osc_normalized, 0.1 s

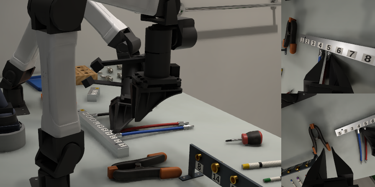R 266 -210 919, -2 0 -100, 8 100 0, 21. L 273 -42 819, -22 -52 -83, -9 86 -51, 19. Camera -97 -1124 1278, 36 88 -30, 93 -37 2

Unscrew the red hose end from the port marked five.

[0.000, 0.000, 0.000, 0.000, 0.000, 0.000, 0.44, -0.001, 0.011, 0.000, -0.159, -0.017, -0.001, 0.49]
